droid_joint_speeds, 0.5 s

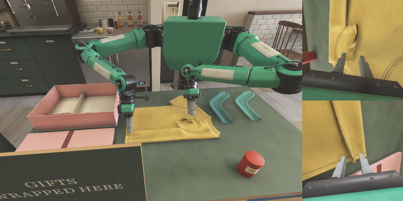R joints 82 54 -92 113 64 -66 -43, 610 -237 42, 40 11 -91, 87 26 42, 35. L joints 86 17 -104 129 51 -102 38, 450 38 45, 55 15 -82, -79 -22 -57, 35. Torso joints 493. Base. Camera 1023 -37 541, -77 -18 -61, -22 98 -2

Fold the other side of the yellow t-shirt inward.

[0.00, 0.02, 0.00, 0.03, 0.00, -0.01, 0.01, 0.68, 0.02, -0.02, -0.01, 0.02, 0.02, 0.00, 0.04, 0.69, 0.003, 0.000, 0.000, 0.000]
